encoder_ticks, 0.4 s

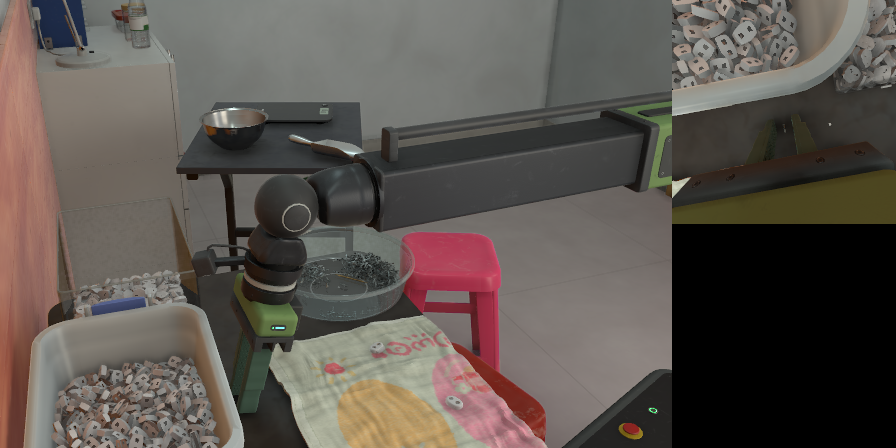R joints -71 366 0 -75 1, 354 901 15, 9 24 -97, 94 -34 0, 26. Torso joints 482. Camera -264 1291 593, 68 -60 -43, -66 -75 0
1236,366,2045,1190,2062,26,482

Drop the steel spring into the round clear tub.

1236,366,2045,1190,2062,0,482
